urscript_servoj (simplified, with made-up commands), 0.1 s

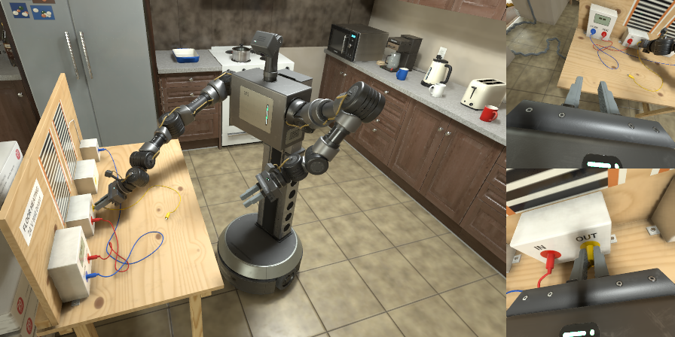R joints 70 3 -89 33 -22 -48 -66, 841 -197 58, 76 -34 -55, -41 -91 0, 13. L joints -30 133 -17 135 29 -21 -80, 511 351 263, 77 -36 -52, -43 -90 0, 30. Torso joints 735. Base. Camera 1116 959 976, -60 -58 -56, -72 69 6
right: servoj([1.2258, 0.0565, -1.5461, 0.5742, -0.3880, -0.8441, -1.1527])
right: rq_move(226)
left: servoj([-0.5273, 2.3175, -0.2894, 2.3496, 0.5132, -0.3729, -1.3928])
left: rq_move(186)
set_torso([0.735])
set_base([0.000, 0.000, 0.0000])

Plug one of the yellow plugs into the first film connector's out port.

right: servoj([1.2272, 0.0694, -1.5460, 0.6086, -0.3966, -0.8660, -1.1415])
right: rq_move(255)
left: servoj([-0.5232, 2.3151, -0.2930, 2.3536, 0.5138, -0.3740, -1.3970])
set_base([0.000, 0.000, -0.0003])
